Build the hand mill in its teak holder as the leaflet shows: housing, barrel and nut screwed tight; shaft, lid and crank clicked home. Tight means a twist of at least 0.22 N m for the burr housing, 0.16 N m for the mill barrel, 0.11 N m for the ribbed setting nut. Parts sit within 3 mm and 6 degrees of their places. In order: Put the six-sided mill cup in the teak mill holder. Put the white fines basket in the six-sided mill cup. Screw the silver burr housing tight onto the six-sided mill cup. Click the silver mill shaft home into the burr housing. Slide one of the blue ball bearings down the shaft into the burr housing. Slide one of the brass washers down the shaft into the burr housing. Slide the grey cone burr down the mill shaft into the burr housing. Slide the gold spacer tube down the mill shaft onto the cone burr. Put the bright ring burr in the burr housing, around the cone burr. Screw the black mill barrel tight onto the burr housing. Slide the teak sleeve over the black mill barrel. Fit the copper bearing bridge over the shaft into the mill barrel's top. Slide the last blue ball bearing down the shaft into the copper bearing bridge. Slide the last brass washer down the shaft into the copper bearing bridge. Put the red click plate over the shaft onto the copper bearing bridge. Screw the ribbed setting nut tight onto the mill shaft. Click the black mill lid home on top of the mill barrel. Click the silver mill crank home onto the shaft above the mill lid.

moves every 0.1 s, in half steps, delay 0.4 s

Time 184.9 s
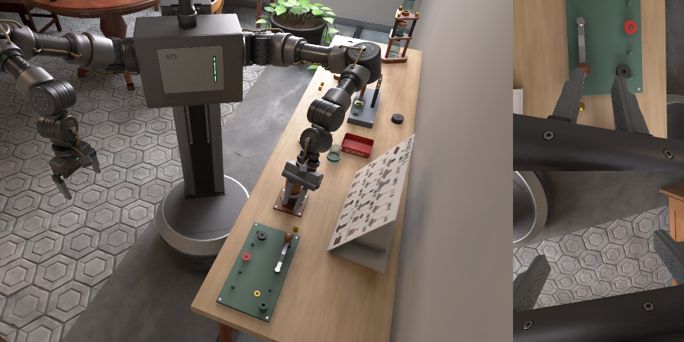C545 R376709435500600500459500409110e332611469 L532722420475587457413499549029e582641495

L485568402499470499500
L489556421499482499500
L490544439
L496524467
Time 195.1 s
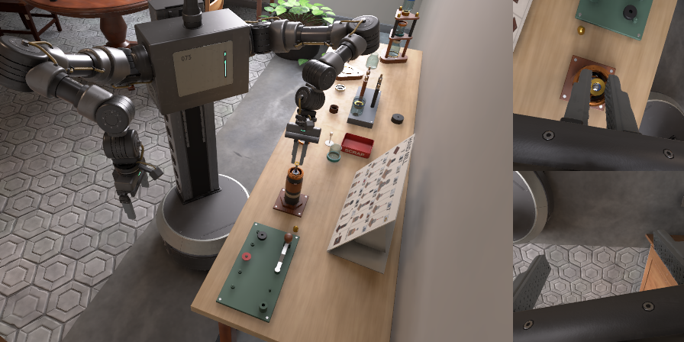C545 R421709420500600500491500400110e368611437 L541714468487587452404500527016e594634540

L500528500
L500528500
L500520500
hold
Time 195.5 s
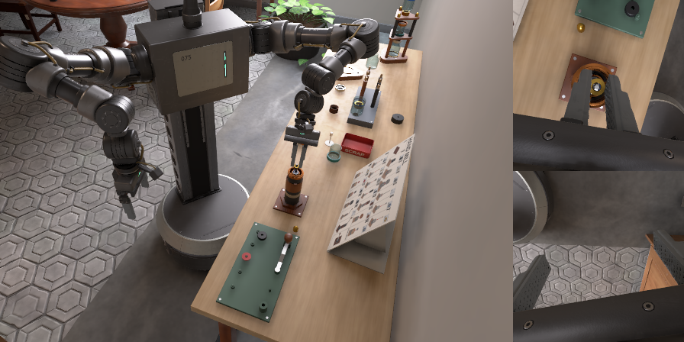C545 R421709420500600500491500400110e368611437 L541718468487587452404500527016e594637539

hold
hold
L500500500500500500505
L500500500
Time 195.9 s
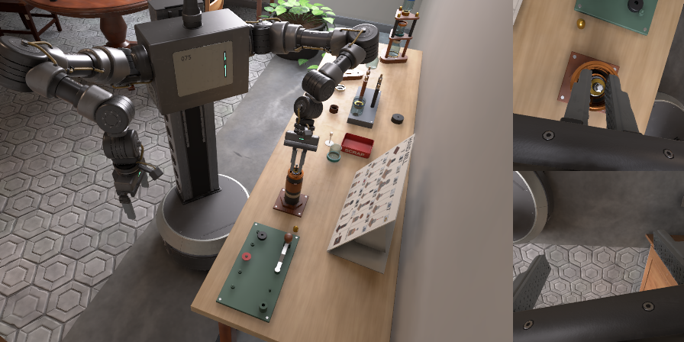C545 R421709420500600500491500400110e368611437 L541723468487587452404500527016e595640538

hold
hold
L500478500
L500442500e494454508
L496408487e486430506
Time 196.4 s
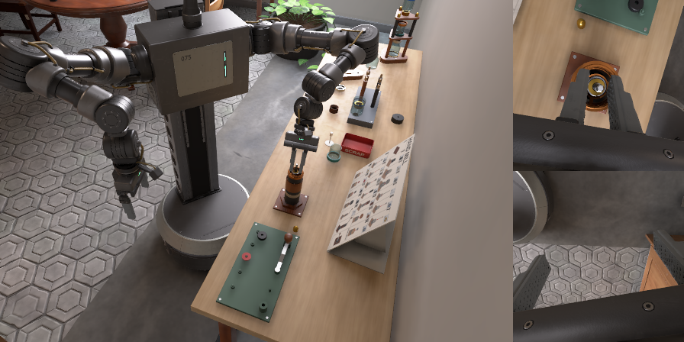C545 R421709420500600500491500400110e368611437 L541723468487587452404500527021e595640538

L487394467e473420493
L473414433500498500500
L458454401500496500500
L445504385500496500500
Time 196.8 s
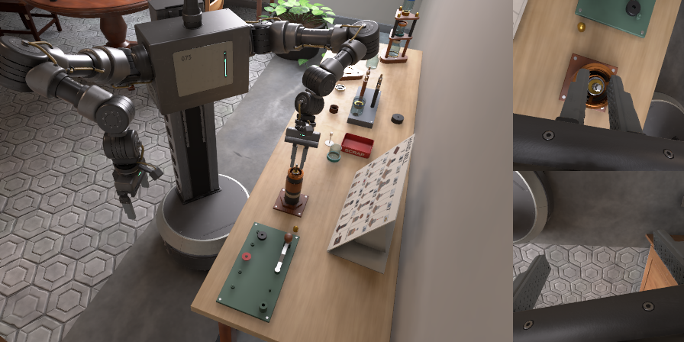C545 R421709420500600500491500400110e369611437 L541713468487587452404500527021e594633540

L438538384500496500500
L438560390499496499521
L438570398499496499500e420548402
L437578405497496500500e417554411
